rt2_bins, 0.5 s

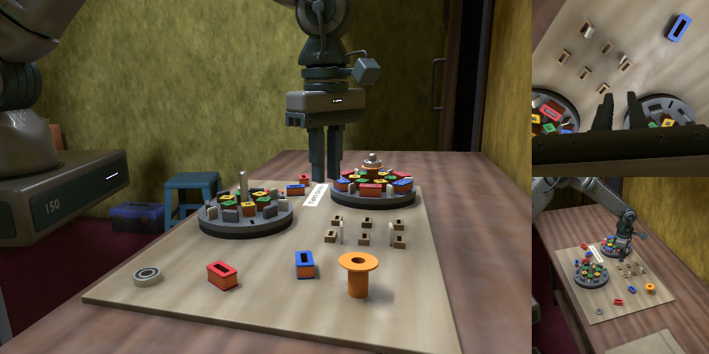R 610 -57 905, -1 0 -100, -81 -59 1, 19. Camera 579 -613 1042, -10 96 -25, 99 9 -5

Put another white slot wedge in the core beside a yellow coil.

0 169 106 110 127 128 57 212
